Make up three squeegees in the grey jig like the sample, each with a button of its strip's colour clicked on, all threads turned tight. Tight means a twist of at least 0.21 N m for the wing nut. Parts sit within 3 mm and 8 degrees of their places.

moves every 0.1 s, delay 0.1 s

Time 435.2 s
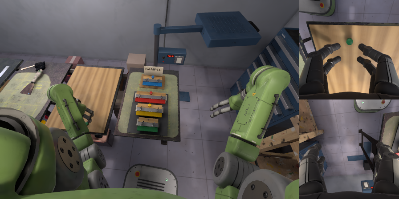C558 R597642319500600500401500517126t518426647i518574647m482574647r482426647e563605255 L409677332500600500401500511042t518529647i518471647m482471646r482529646e449630267

L500504499t500495500i500505500m500505500r500496500
L500510500
L500514499t500495500i500505500m500505500r500496500
L499515499t500495500i500505500m500505500r500496500
L500513499t500495500i500505500m500505500r500496500
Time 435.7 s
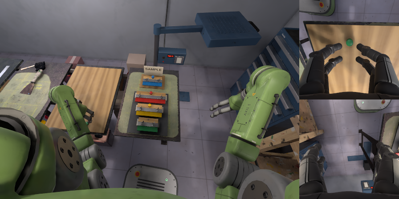C558 R597642319500600500401500517126t518426647i518574647m482574647r482426647e563605255 L409681332500600500401500511032t518524647i518476647m482476646r482525646e449631267

L500510499t500495500i500505500m500505500r500496500
L500508499t500495500i500505500m500505500r500496500
L500507499t500495500i500505500m500505500r500496500
L500504499t500495500i500505500m500505500r500496500
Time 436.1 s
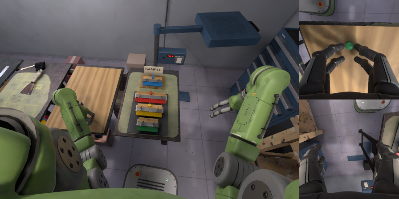C558 R597642319500600500401500517126t518426647i518574647m482574647r482426647e563605255 L409686332500600500401500511020t518518647i518482647m482482646r482521646e449632267

Lt500500499i500500499m500505500r500496500
Lt500501499i500500499m500505500r500496500
Lm500505500r500496500
Lm500505500r500496500
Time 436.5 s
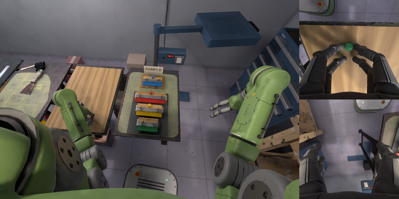C558 R597642319500600500401500517126t518426647i518574647m482574647r482426647e563605255 L409687332500600500401500511019t518517646i518482646m482488647r482516646e449632267

Li500499500m500505500r500496500
Lt500501500m500505500r500496500
Lm500504500r500496500
Lr500496500
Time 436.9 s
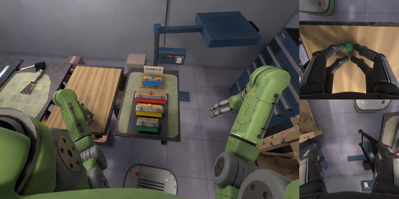C558 R597642319500600500401500517126t518426647i518574647m482574647r482426647e563605255 L409687332500600500401500511020t518517646i518482646m482493647r482511646e449632266

Lr500496500
Lr500495500
L500498499t500498500i500502500m500504499r500497499
L500490499t500493498i500510497m500512495r500490495
L501479500t500496500i500504500m500502499r500496499
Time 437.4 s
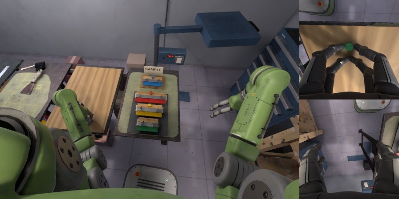C558 R597642319500600500401500517126t518426647i518574647m482574647r482426647e563605255 L409686332500600500401500511020t518518646i518482646m482494647r482508647e449632266

L506467502t500499500i500502500m500505498r500496499
L514461505t500494498i500509497m500512494r500488495
L528470510t500489495i500518492m500519489r500481490
L541482515t500487494i500519491m500521488r500479489
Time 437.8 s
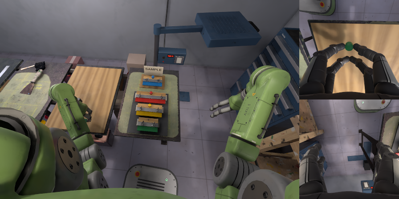C558 R597642319500600500401500517126t518426647i518574647m482574647r482426647e563605255 L411675333500600501401500510016t518516646i518484646m482496647r482507647e449628267

L549492517i500518492r500479489
L551494517t500487495m500521489
Re500499500 L552496515e508498505
L552497513
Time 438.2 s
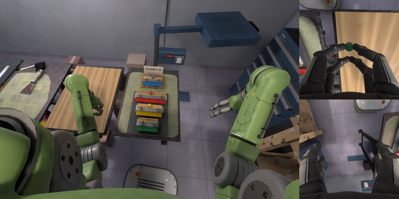C558 R597642319500600500401500517126t518426647i518574647m482574647r482426647e563605255 L430669340499600500401499511014t518515646i518485646m482496646r482507646e452625268

L553498511
L554499508
L554500506
L554500503
